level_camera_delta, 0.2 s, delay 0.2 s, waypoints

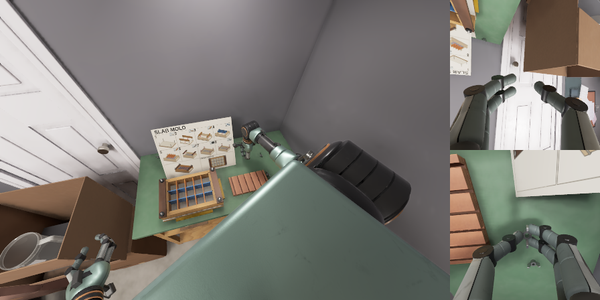R 124 767 527, 0 100 1, -20 -1 98, 5, tips 0 -11 145, 12 12 146, -12 11 146. L -405 545 38, -58 42 70, -77 2 -64, 28, tips 0 23 145, 12 -22 146, -12 -22 146. Base. Camera 1687, 0 80 60, 100 0 0

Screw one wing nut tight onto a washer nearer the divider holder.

R435450452500500500495t500513495i500490496m500491496 L499501499499500500499t500500500i500500500m500500500 B500500500
